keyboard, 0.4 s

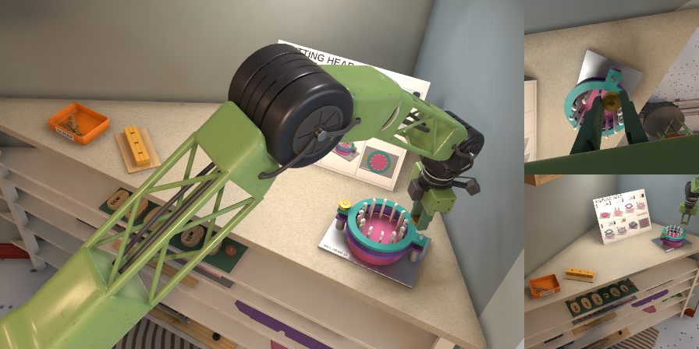R 392 874 761, -1 100 0, 15 0 -99, 26. Camera 1004, 4 70 72, 100 -5 0

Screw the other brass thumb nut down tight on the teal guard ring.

> d15 f15 s6 q7 x11
